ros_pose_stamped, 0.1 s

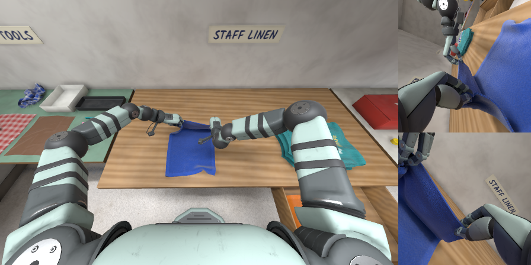R 589 -70 920, 45 2 -89, 89 3 45, 0, tips 13 32 106, 19 44 106, 8 44 107, -10 38 102. L 589 116 919, 28 -20 -94, -5 97 -22, 0, tips 11 -40 102, 18 -47 106, 2 -49 107, -11 -45 103. Base. Head 0 55. Camera 128 1 1517, 57 0 -82, 0 -100 0
right_pose: {position: {x: 0.5886, y: -0.0696, z: 0.9198}, orientation: {x: 0.675, y: 0.701, z: 0.168, w: 0.160}}
right_gripper: {position: 0.0000}
right_thumb: {thumb_x: 0.0135, thumb_y: 0.0318, thumb_z: 0.1056}
right_index: {index_x: 0.0185, index_y: 0.0436, index_z: 0.1060}
right_middle: {middle_x: 0.0076, middle_y: 0.0440, middle_z: 0.1066}
right_ring: {ring_x: -0.0100, ring_y: 0.0381, ring_z: 0.1017}
left_pose: {position: {x: 0.5894, y: 0.1158, z: 0.9191}, orientation: {x: -0.042, y: 0.984, z: -0.106, w: 0.138}}
left_gripper: {position: 0.0000}
left_thumb: {thumb_x: 0.0110, thumb_y: -0.0398, thumb_z: 0.1019}
left_index: {index_x: 0.0180, index_y: -0.0465, index_z: 0.1057}
left_middle: {middle_x: 0.0025, middle_y: -0.0494, middle_z: 0.1065}
left_ring: {ring_x: -0.0112, ring_y: -0.0447, ring_z: 0.1033}
base: {forward: 0.0000, left: 0.0000, turn_left: 0.000}
head: {pan: 0.000, tilt: 0.960}

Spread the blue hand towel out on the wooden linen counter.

right_pose: {position: {x: 0.5774, y: -0.0722, z: 0.9093}, orientation: {x: 0.670, y: 0.696, z: 0.185, w: 0.178}}
right_thumb: {thumb_x: 0.0170, thumb_y: 0.0664, thumb_z: 0.0877}
right_index: {index_x: 0.0154, index_y: 0.0235, index_z: 0.0958}
right_middle: {middle_x: 0.0037, middle_y: 0.0320, middle_z: 0.0999}
right_ring: {ring_x: -0.0105, ring_y: 0.0386, ring_z: 0.1017}
left_pose: {position: {x: 0.5793, y: 0.1177, z: 0.9103}, orientation: {x: -0.051, y: 0.981, z: -0.096, w: 0.161}}
left_thumb: {thumb_x: 0.0159, thumb_y: -0.0604, thumb_z: 0.0907}
left_index: {index_x: 0.0164, index_y: -0.0285, index_z: 0.0975}
left_middle: {middle_x: 0.0039, middle_y: -0.0382, middle_z: 0.1006}
left_ring: {ring_x: -0.0099, ring_y: -0.0379, ring_z: 0.1006}
head: {pan: 0.000, tilt: 0.957}
